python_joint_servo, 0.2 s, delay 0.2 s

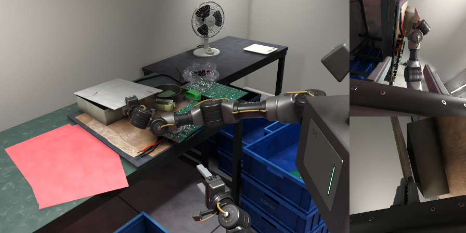R joints 72 32 -75 44 38 -72 -33, 779 -603 125, 42 -90 -9, -4 8 -100, 3. L joints 50 22 -80 120 7 -27 -40, 464 -122 66, 42 -91 0, 0 0 100, 70. Torso joints 518. Camera 497 721 772, 4 -87 -48, -100 -2 -6
right.servo_j([1.253, 0.550, -1.310, 0.771, 0.660, -1.264, -0.576])
right.gripper.move(0.003)
left.servo_j([0.869, 0.380, -1.399, 2.087, 0.117, -0.467, -0.702])
left.gripper.move(0.070)
torso.move(0.518)

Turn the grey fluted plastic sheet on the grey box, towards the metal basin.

right.servo_j([1.175, 0.768, -1.245, 1.149, 0.681, -1.256, -0.654])
right.gripper.move(0.000)
left.servo_j([0.868, 0.381, -1.399, 2.088, 0.117, -0.466, -0.703])
